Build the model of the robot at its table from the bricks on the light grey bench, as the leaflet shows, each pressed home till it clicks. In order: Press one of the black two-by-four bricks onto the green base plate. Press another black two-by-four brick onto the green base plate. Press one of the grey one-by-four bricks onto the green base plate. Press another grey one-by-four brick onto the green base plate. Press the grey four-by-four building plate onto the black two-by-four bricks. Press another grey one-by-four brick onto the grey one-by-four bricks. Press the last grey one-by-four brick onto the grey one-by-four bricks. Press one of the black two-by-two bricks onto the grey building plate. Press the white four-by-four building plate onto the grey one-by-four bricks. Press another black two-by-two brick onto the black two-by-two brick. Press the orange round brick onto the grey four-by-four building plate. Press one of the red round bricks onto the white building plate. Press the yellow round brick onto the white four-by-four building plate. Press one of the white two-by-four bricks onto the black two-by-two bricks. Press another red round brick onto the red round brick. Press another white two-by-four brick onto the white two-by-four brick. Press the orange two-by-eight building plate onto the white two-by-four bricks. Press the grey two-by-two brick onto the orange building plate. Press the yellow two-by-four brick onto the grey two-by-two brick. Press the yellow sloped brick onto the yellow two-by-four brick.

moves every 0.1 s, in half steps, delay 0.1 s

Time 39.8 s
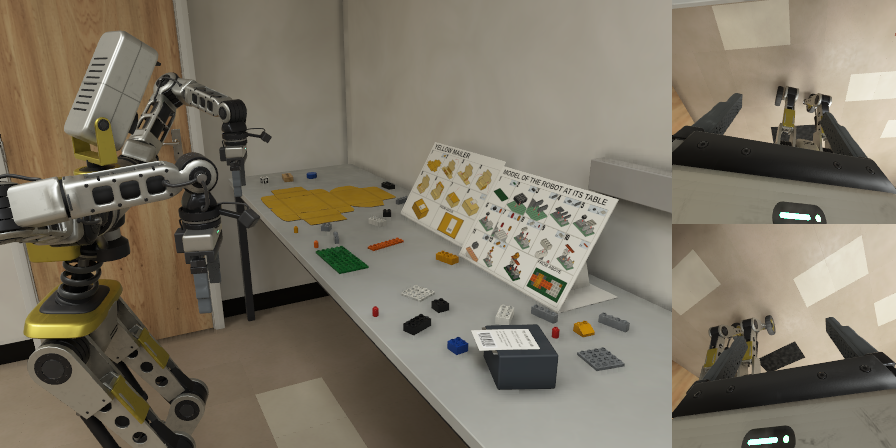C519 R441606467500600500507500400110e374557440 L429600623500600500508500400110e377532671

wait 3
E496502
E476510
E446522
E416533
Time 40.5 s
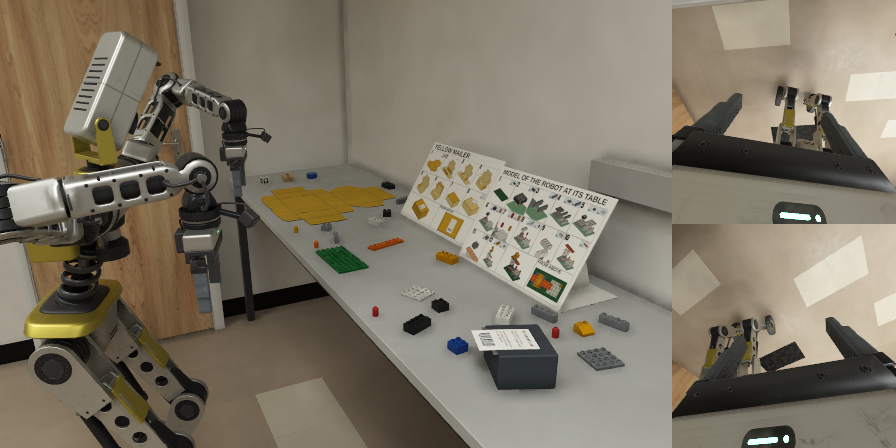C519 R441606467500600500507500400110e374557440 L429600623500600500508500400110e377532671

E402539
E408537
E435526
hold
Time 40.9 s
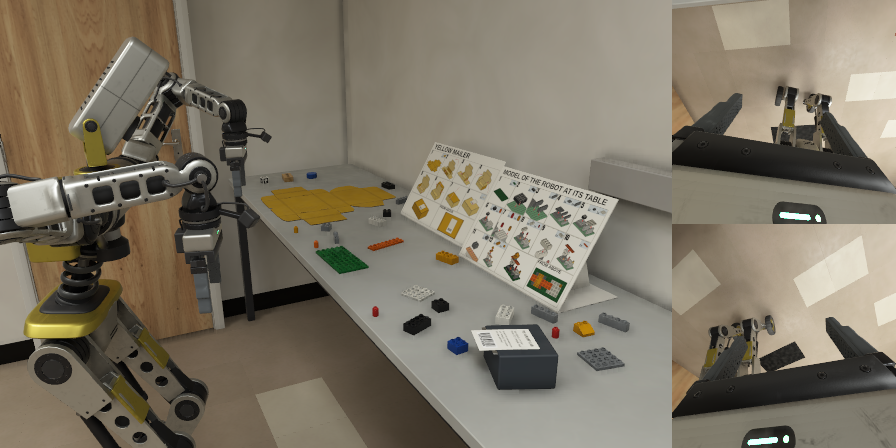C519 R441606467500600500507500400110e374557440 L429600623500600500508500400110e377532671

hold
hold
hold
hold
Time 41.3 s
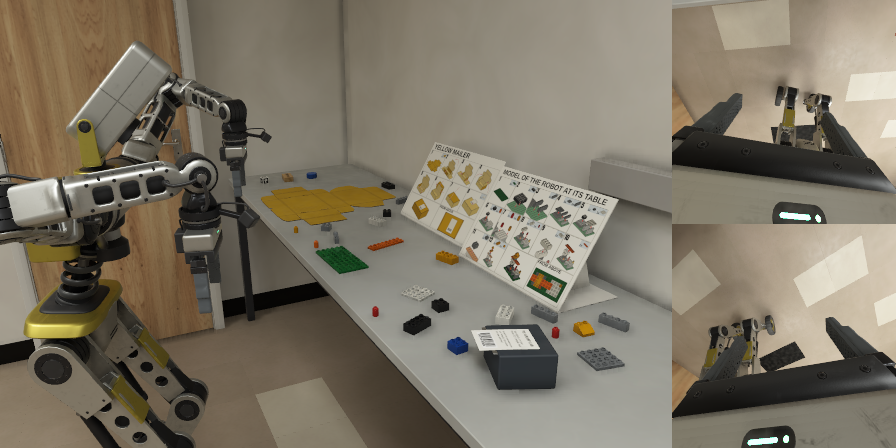C519 R441606467500600500507500400110e374557440 L429600623500600500508500400110e377532671

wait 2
B500500502
B501500508
B501500515
B502500522
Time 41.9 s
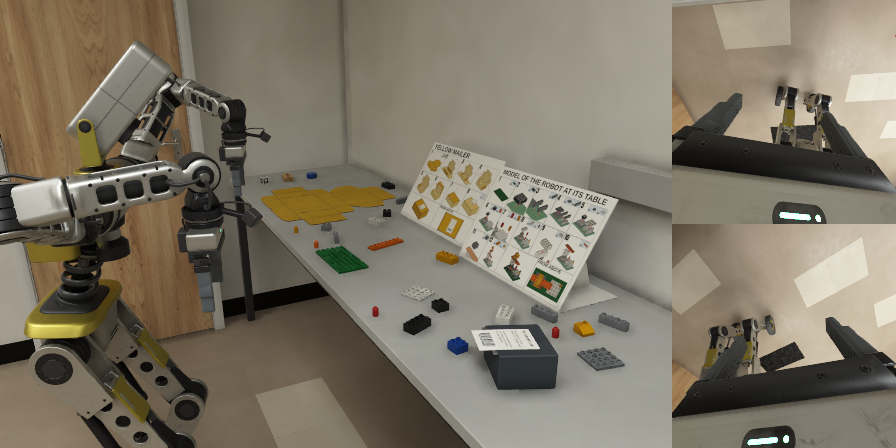C519 R442606468500600500509500400110e375557440 L429600625500600500509500400110e376532671

B502500529
R502500501 L499500502 B503500536
B504500542
B504500548
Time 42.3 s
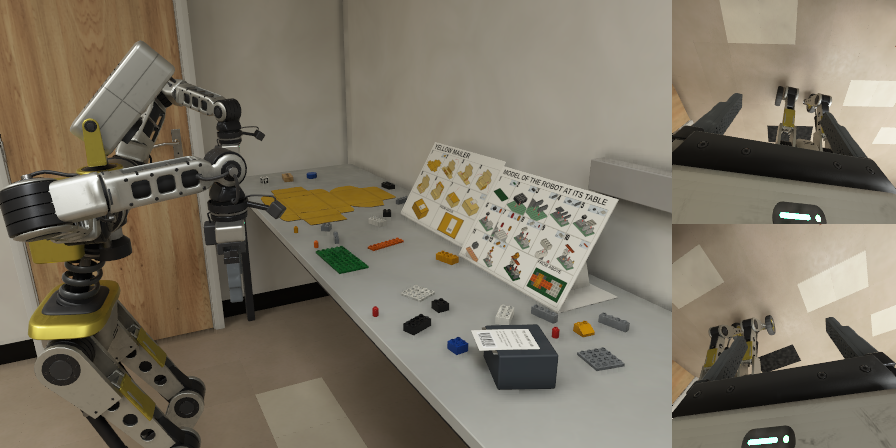C519 R452606478500600500518500402110e387557443 L423600632500600500518500402110e367533673

B505500554
R499500502 B505500559
B505501564
B506501569
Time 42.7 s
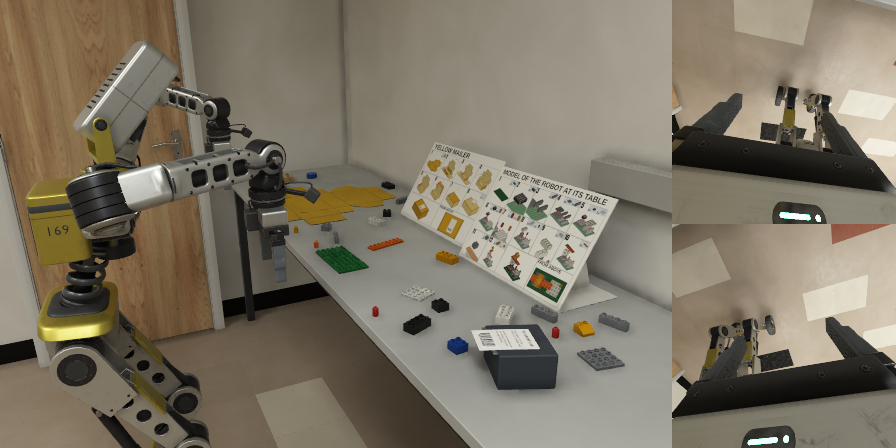C519 R467606497500600500534500406110e408556451 L413600644500600499535500406110e351533675

B506500573
L500500500 B506500576
B507501578
B507501581
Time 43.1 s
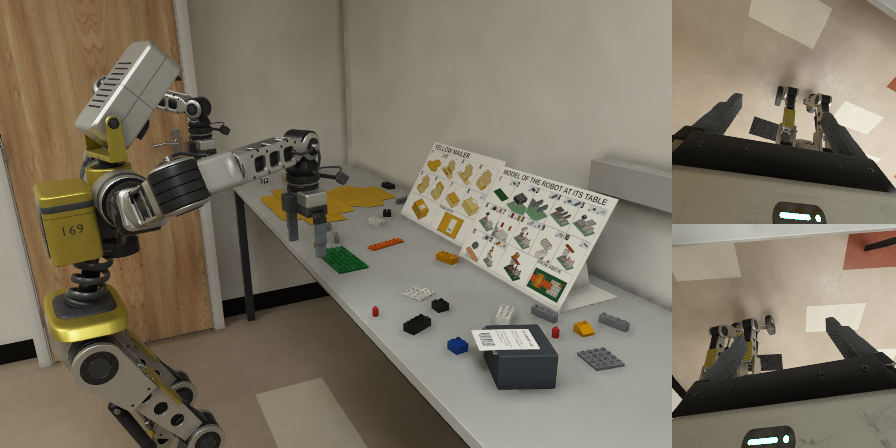C519 R482606526500600500554500416110e433556467 L396600657500600499555500416110e329533674

B507500583
R500500500 B507500584
B507501584
B507501584
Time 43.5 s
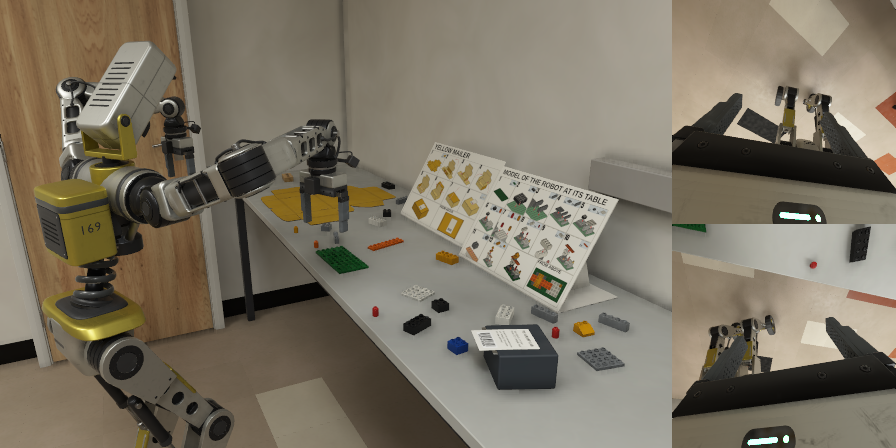C519 R490606561500600500574500432110e458556492 L374600667500600499574499433110e306533667

L498500501 B507500583
B507500581
B507501579
B507501577
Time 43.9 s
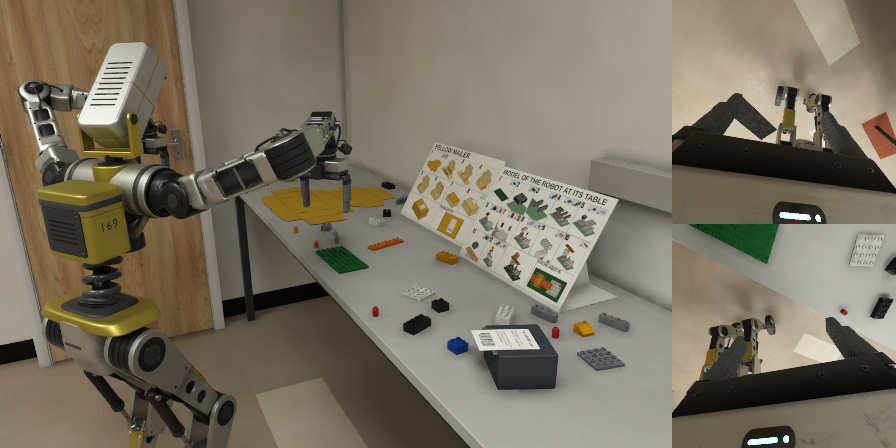C519 R489606597500600500588500453110e475556522 L350600670500600500588499453110e284533653

B506500574
B506500571
B505500566
B505501561
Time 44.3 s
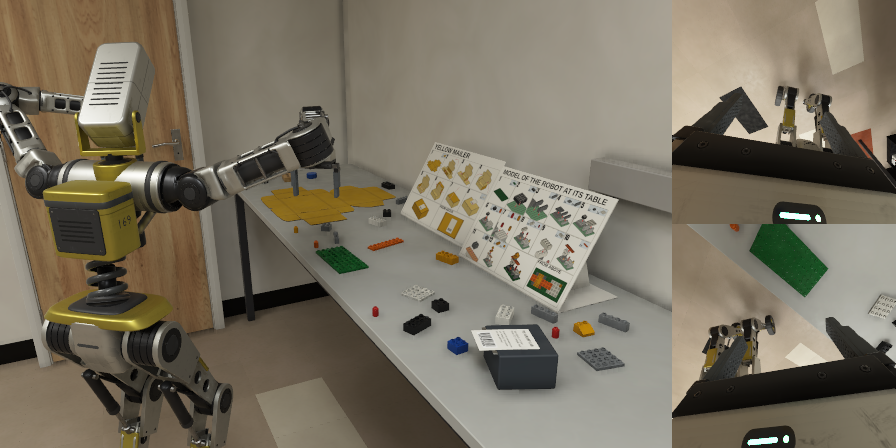C519 R481606628500600500596500473110e484556552 L329599669500600500596499474110e268533637

B505501556
B505500551
R502500500 B504500545
L502500500 B503500538
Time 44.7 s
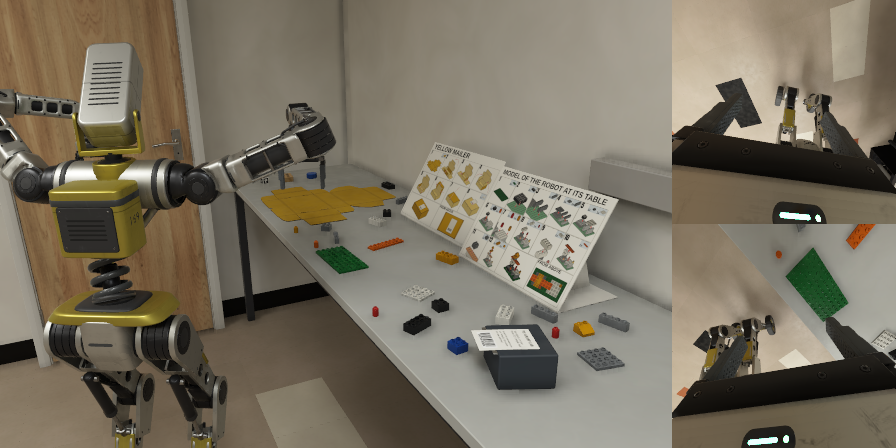C519 R471606649500600500599500489110e485556577 L314600665501600500599499490110e259533623

B502500531
R500500498 B502500525
L502500500 B502500518
R500500498 B501500511
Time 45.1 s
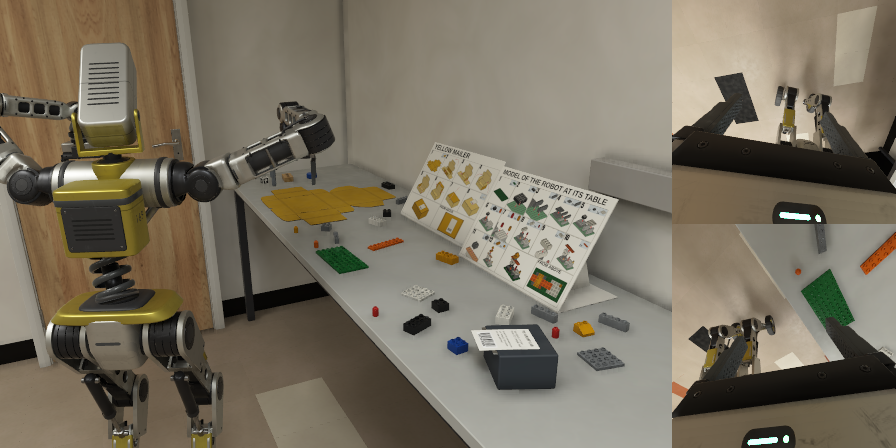C519 R464606660500600500600500498110e485557590 L306600662501600500600499499110e255533614

hold
hold
hold
hold
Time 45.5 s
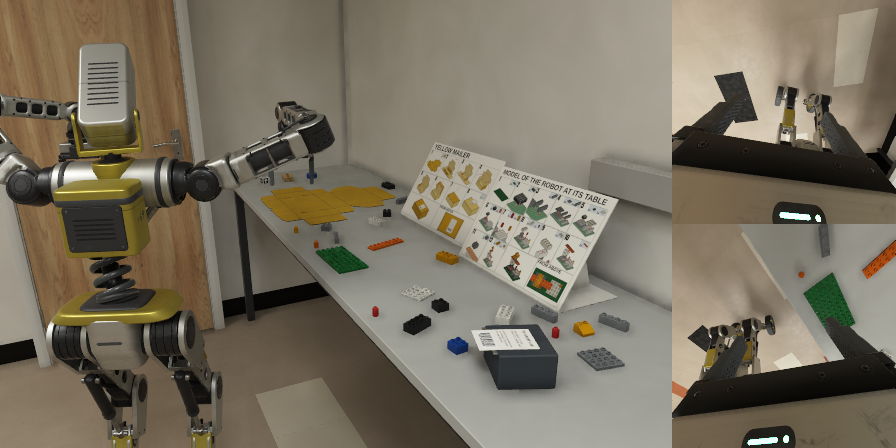C519 R463606661500600500600500500110e485557592 L306600661500600500600500500110e254533612

hold
B502500500
B507500499
B513500498
B520500498
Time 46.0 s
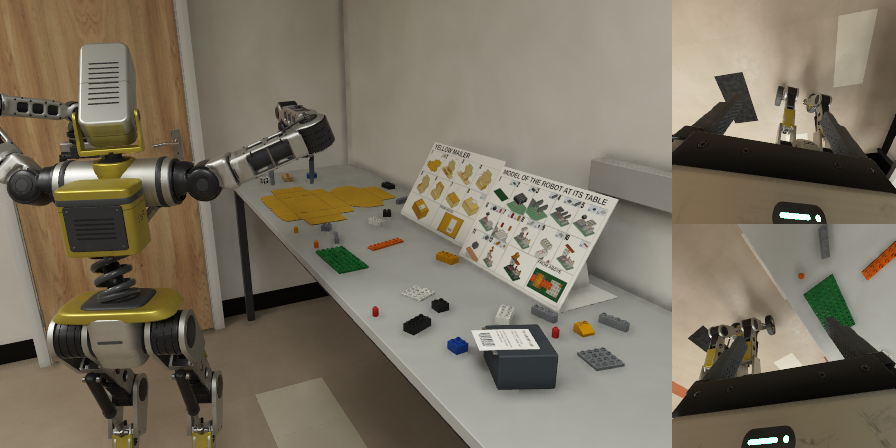C519 R463606662500600500600500499110e485557593 L306600663500600500600500500110e254533613

B527500497
B533500496
B539500495
B545500495
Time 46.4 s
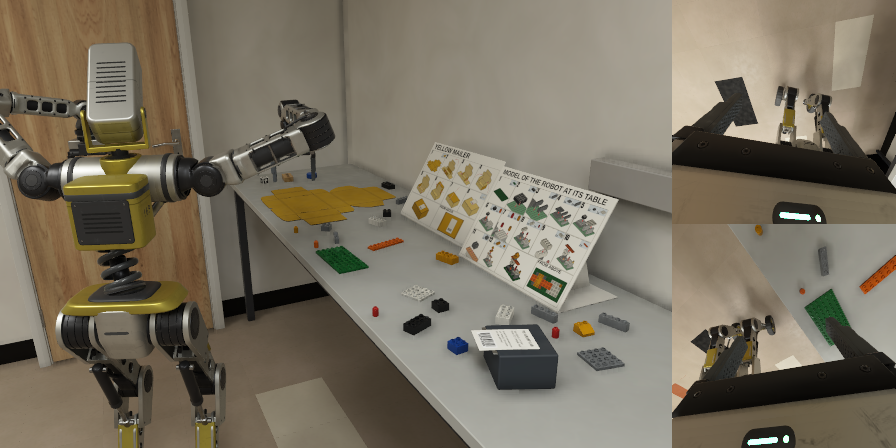C519 R464606674500600500600500498110e485557603 L307600676500600500600500499110e255533625

B550500495
B554499494
B558499493
B562500493
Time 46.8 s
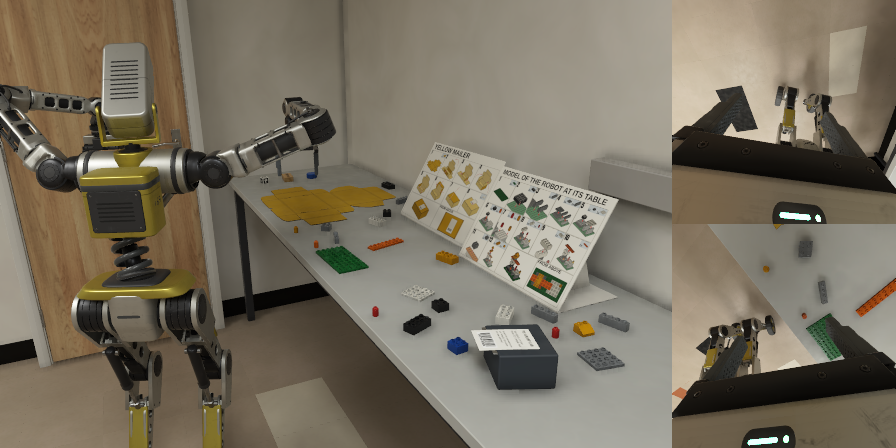C519 R466606694500600500600500497110e486557622 L309600699500600500600500497110e256533648

B566500492
B568499492
B570499492
B572500492
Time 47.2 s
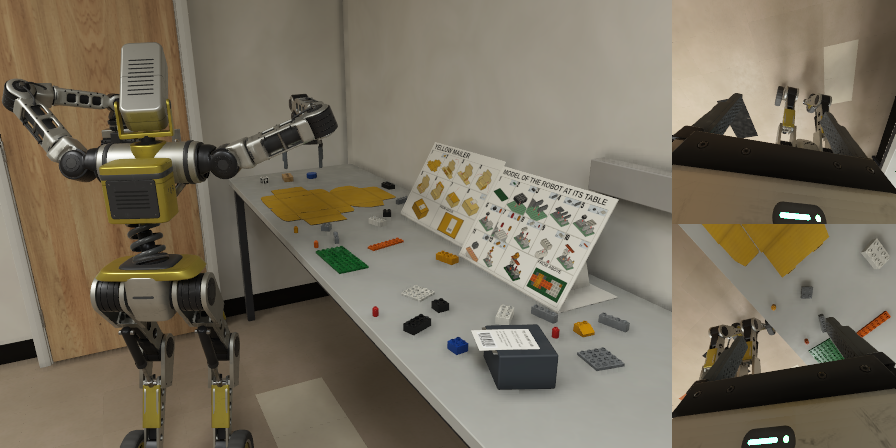C519 R469606721500600500600500494110e487557648 L312600729500600500600500495110e258533679

B573500491
B573499491
B572499492
B571499492
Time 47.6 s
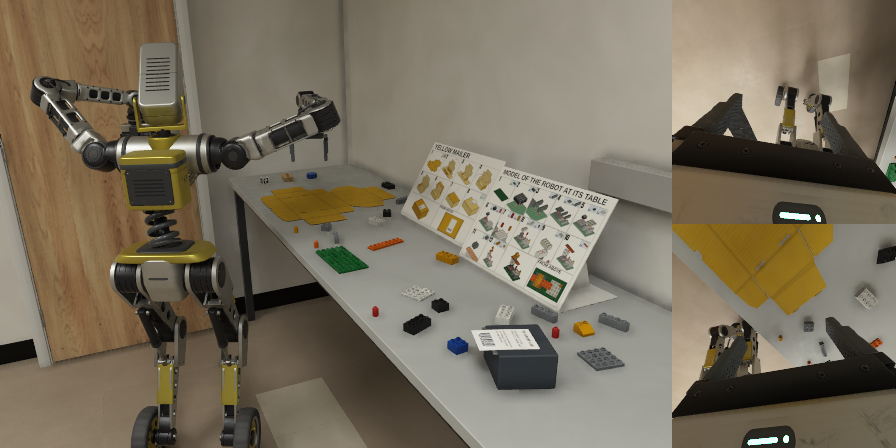C519 R473606750500600500600500492110e490557676 L317600762500600500600500492110e261533713

B569500492
B567500492
B564500493
B561499493
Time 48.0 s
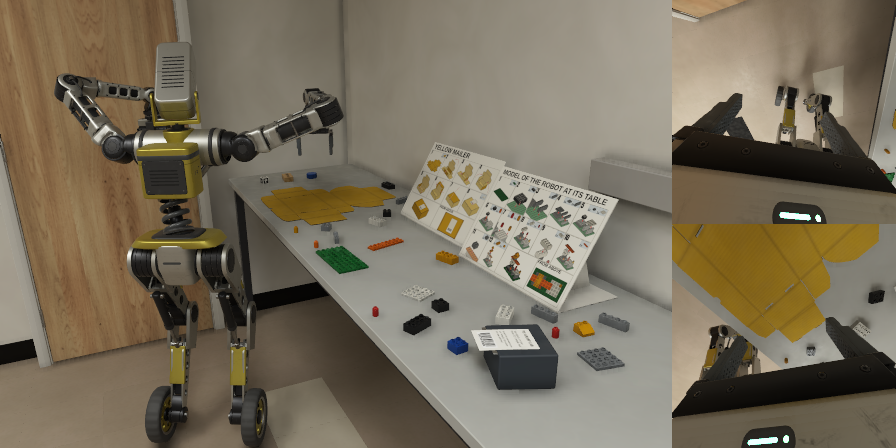C519 R478606777500600500599500489110e492557703 L322600793500600500599500490110e265533746

B557499493
B552500494
B547500495
B542500495
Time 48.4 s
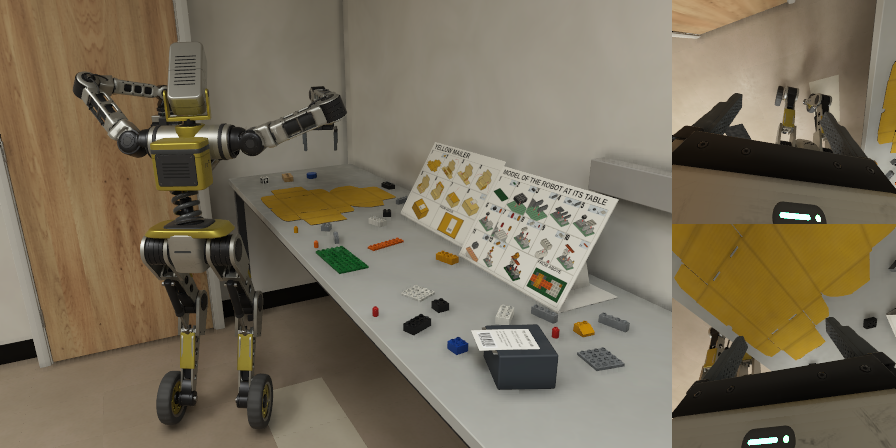C519 R482606799500600500599500487110e495557726 L326600818500600499599500488110e269533773

B536500495
B530500496
B524500497
B518500498
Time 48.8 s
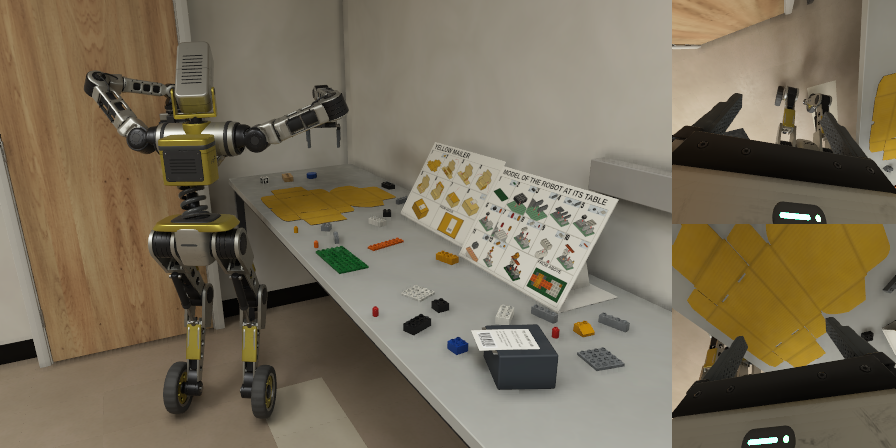C519 R485606812500600500599500486110e497557740 L329600833500600499599500487110e272533790

B511500499
hold
hold
hold
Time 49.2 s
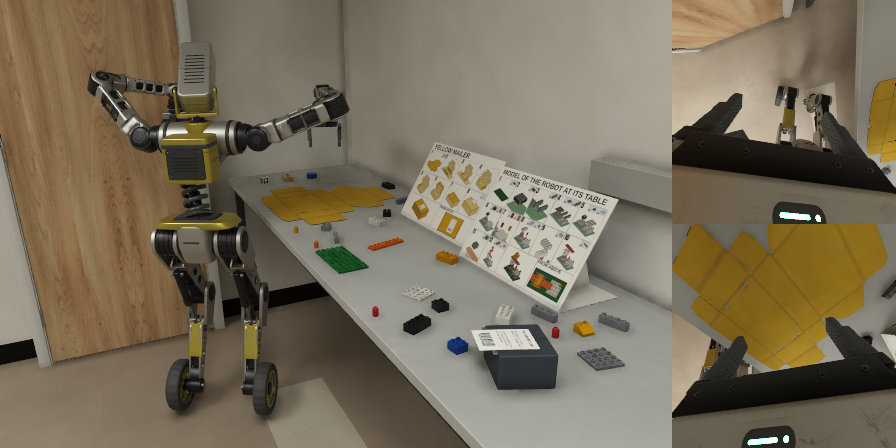C519 R486606815500600500599500486110e498557745 L330600837500600499599500486110e273533796

hold
hold
R520520503504504500486
R544540506508510498500
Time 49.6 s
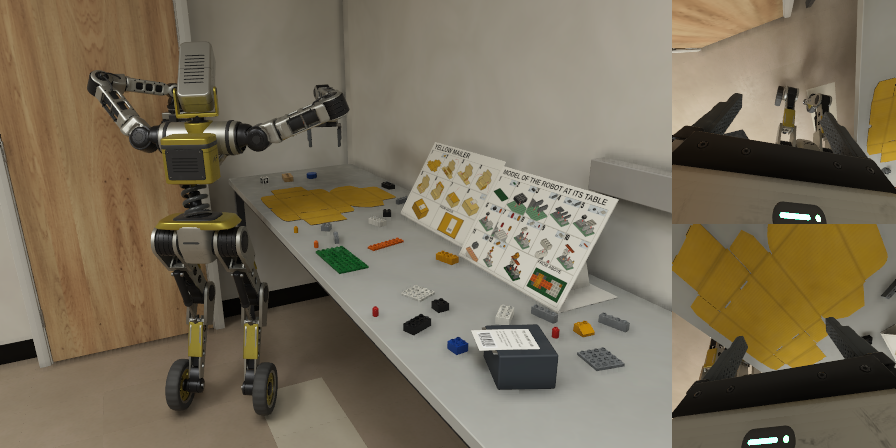C519 R486606815500600500599500486110e498557744 L330600837500600500599500486110e272533796

R564558509510516498500
R576568511512518497500e515570487
R579574513514520495500e507542486
R583574516514520495500e500512490
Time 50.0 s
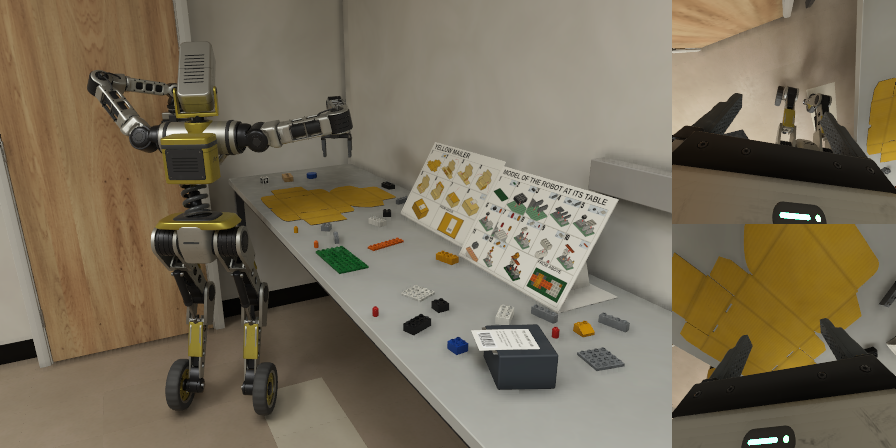C519 R500620818502600508597500474096e501570742 L330600837500600500599500486110e272532796

R587572518514520495500
R591568522514520493500
R593560530514520493500
R595552536514520493500
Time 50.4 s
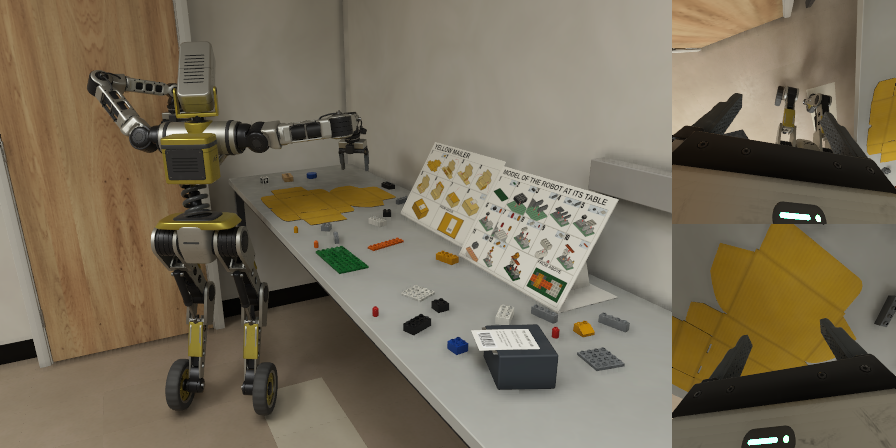C519 R519635823507598518592500460096e502575741 L330600837500600500599499486110e272532796

R596536548512520491500
R593518562512522491500
R583498578512522491500
R572484585512520491500
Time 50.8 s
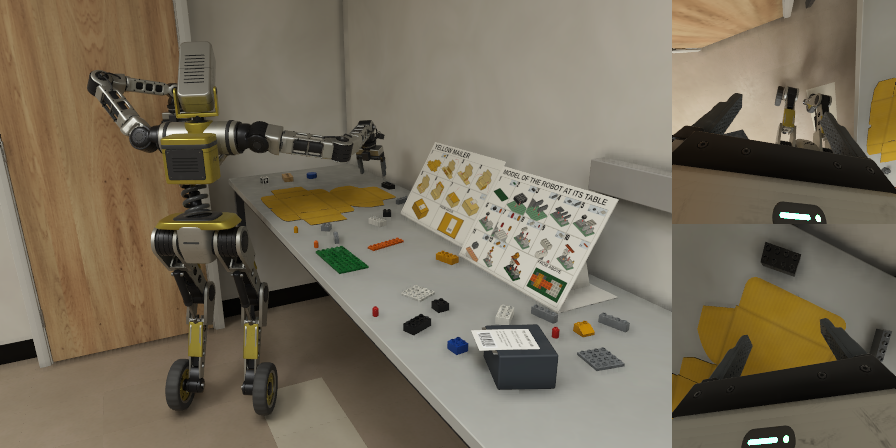C519 R539642835515595525584501446096e501598753 L330600837500600500599500486110e272532796

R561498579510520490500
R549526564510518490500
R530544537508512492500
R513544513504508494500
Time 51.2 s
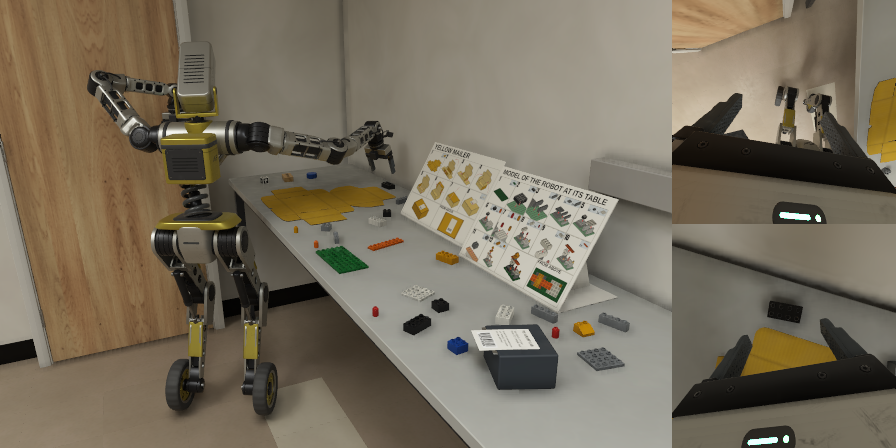C519 R550644851524592530577501436096e496603775 L330600837500600500599500486110e272532796

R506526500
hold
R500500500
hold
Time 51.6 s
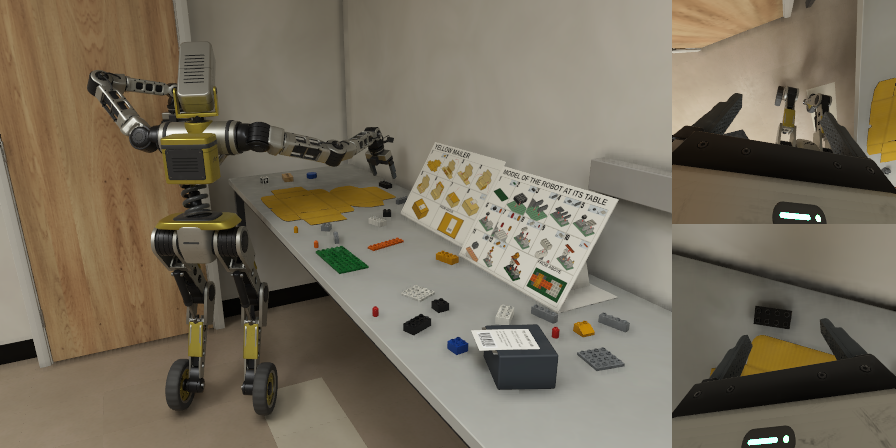C519 R551649851526592530575500434096e494605776 L330600837500600500599500486110e272532796

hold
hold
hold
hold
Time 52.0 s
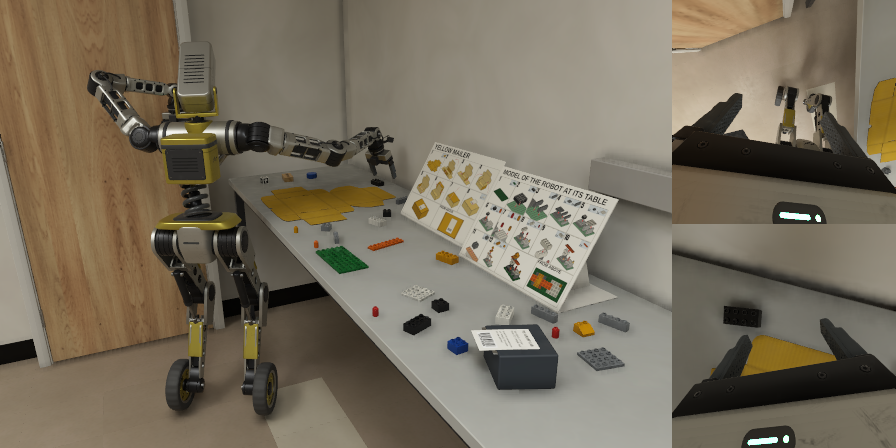C519 R551649851527591531575500434096e494605776 L330600837500600500599500486110e272532796

hold
hold
R493500518504508496488
R488502538506516492500
R484502551508522490500
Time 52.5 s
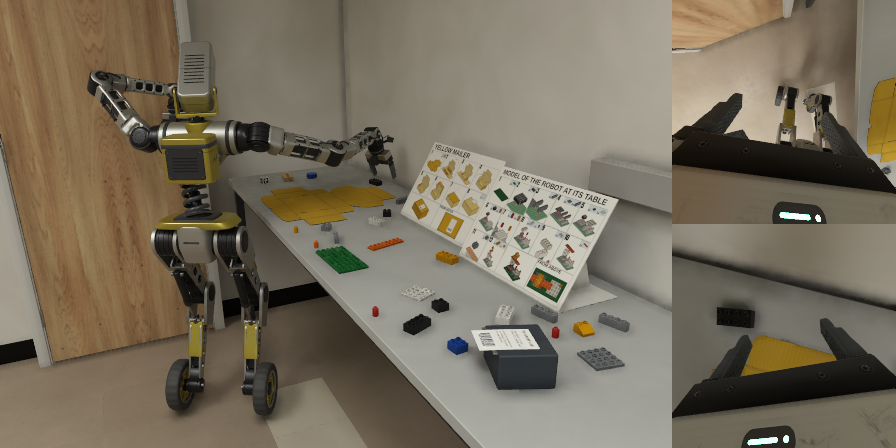C519 R550648852528591531574500432085e494606776 L330600837500600500599500486110e272532796

R484500555511526488500
R484500555511526488500
R484502553509524488500
R486500545507520488500
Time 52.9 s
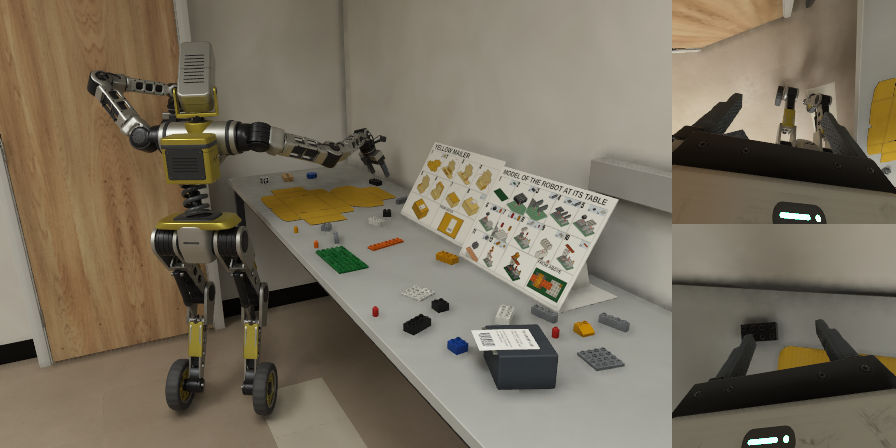C519 R547649864540586531561500420084e490608783 L330600837500600500599500486110e272532796

R488500536504516490500
R495500520
hold
R500500498500500500500
